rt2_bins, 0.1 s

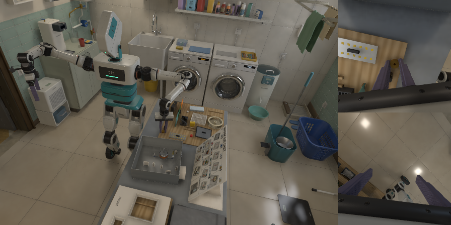R 450 -410 269, 0 0 -100, -82 -58 0, 128. L 312 450 23, 0 0 -100, 34 -94 0, 24. Base. Camera 1453 669 1105, -78 -13 -61, -21 98 7

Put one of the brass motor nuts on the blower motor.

0 128 128 128 128 128 128 0 128 128 130 128 128 128 254 128 128 128
